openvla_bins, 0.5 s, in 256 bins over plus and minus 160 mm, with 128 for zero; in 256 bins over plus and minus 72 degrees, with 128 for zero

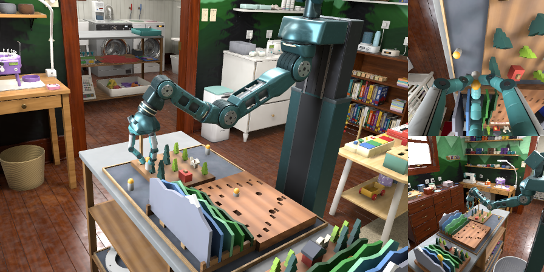R -183 77 1142, 6 96 26, 99 -10 13, 13, tips 0 -15 151, 12 7 152, -13 7 152. Base. Camera 645, 6 -92 -39

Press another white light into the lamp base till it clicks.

218 146 89 128 113 122 44 128 128 128 128 128 128 128 128 128 128 128 128
